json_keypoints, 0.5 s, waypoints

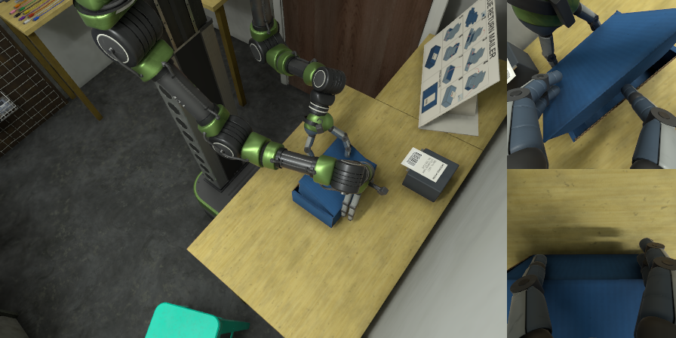R 629 -17 871, 10 1 -100, 6 -100 0, 126, tips 0 -75 146, 12 73 147, -12 73 147. L 497 18 940, 64 -30 -71, -66 -69 -30, 86, tips 0 52 146, 12 -48 147, -12 -53 147. Base. Camera 798 -505 1913, -42 30 -86, 75 64 -14
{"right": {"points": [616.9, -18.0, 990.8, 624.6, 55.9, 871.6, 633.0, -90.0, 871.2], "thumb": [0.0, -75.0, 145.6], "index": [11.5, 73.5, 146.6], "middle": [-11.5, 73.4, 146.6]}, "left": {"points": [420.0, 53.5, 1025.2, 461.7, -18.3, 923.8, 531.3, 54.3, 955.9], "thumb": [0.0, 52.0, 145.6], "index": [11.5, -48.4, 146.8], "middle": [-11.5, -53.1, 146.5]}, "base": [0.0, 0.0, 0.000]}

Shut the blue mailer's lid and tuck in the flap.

{"right": {"points": [616.5, -17.9, 990.4, 624.2, 55.9, 871.2, 632.9, -89.8, 870.9], "thumb": [0.0, -74.9, 145.1], "index": [11.5, 73.8, 146.4], "middle": [-11.5, 74.3, 146.5]}, "left": {"points": [417.1, 52.7, 1018.4, 460.0, -18.2, 917.2, 528.0, 54.0, 949.1], "thumb": [0.0, 51.9, 146.5], "index": [11.5, -50.1, 146.9], "middle": [-11.5, -50.0, 146.5]}, "base": [0.0, -0.1, 0.000]}
